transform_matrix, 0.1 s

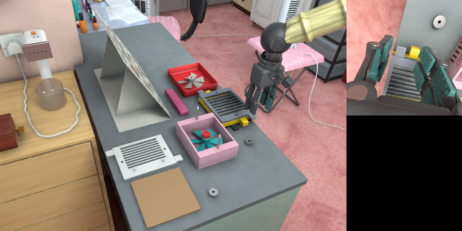R 664 -354 99, 0 1 -100, 38 93 1, 47. Base. Camera 332 394 705, 52 -55 -65, -71 -70 2
matrix: -0.926 0.377 0.004 0.664 0.377 0.926 0.014 -0.354 0.001 0.015 -1.000 0.099; gripper: 0.047
base: 0.000 0.000 0.000

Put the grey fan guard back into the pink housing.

matrix: -0.930 0.368 0.000 0.663 0.368 0.930 0.007 -0.355 0.002 0.006 -1.000 0.098
